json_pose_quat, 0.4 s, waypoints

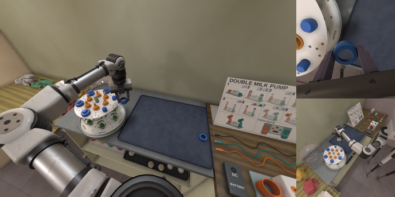R 728 128 203, 1 0 -100, 25 -97 0, 45. Base. Camera 254 -2 627, 75 -2 -66, -3 -100 0
{"arm": {"position": [0.728, 0.128, 0.203], "rotation": [0.001, 0.992, 0.125, 0.002], "gripper": 0.045}, "base": [0.000, 0.000, 0.000]}

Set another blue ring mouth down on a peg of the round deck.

{"arm": {"position": [0.691, 0.210, 0.222], "rotation": [0.002, 0.985, 0.172, 0.000], "gripper": 0.039}}
